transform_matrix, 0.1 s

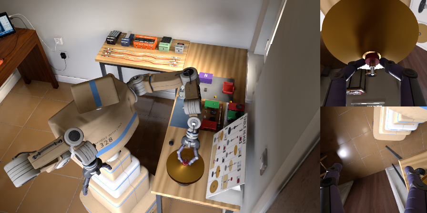R 247 -244 333, 0 0 -100, 0 100 0, 126, tips 0 -74 146, 0 74 147. L 463 138 190, 15 -45 -88, 95 31 1, 25, tips 0 19 146, 0 -23 146. Base. Camera 811 -486 1467, -41 50 -76, 79 62 -2
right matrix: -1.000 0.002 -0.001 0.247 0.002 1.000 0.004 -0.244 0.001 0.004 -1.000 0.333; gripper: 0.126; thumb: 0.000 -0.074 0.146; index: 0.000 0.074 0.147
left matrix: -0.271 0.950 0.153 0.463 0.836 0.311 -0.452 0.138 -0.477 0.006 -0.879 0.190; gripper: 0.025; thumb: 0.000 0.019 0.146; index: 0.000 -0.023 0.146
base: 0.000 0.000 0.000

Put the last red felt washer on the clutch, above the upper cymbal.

right matrix: -1.000 0.002 -0.001 0.247 0.002 1.000 0.003 -0.244 0.001 0.003 -1.000 0.334
left gripper: 0.024; thumb: 0.000 0.020 0.146; index: 0.000 -0.022 0.146
